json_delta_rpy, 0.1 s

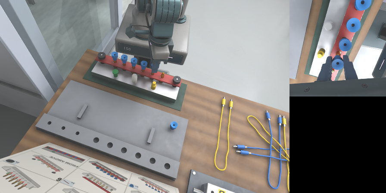R 374 78 96, 0 0 -100, -96 -29 0, 22. Camera 812 80 588, -53 -2 -85, -18 98 9

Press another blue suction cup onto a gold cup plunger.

{"arm": {"position": {"x": 0.3, "y": 0.3, "z": -1.9}, "grip": 0.08}}
